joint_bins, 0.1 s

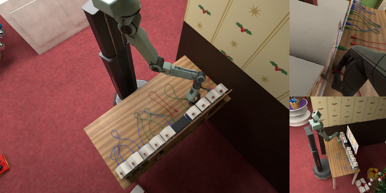R joints -23 18 67 -26 -89 144, 607 107 26, 41 14 -90, -34 -89 -29, 1, tips 22 41 128, 24 68 131, 8 54 76, -13 52 67. Torso joints 788. Base. Camera 636 -549 1485, -26 28 -92, 80 60 -4

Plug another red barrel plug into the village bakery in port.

128 128 128 128 128 128 1 128 129 127 128 126 127 128 128 128 128 128 128 128 128 128 128
